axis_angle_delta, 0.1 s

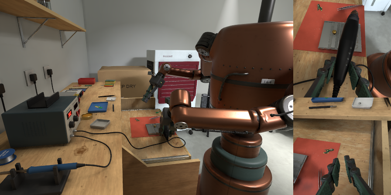R 155 -593 112, 60 -22 -77, -35 -94 0, 16. L 374 -304 46, -41 -41 -82, -59 80 -11, 37. Camera 1009 28 449, -78 -56 -29, -58 81 1

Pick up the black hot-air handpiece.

right position: 0.0 0.0 0.0
left position: 1.1 -0.1 5.2; rotation: -0.28 -0.83 -0.48 5.2; gripper: 2.7
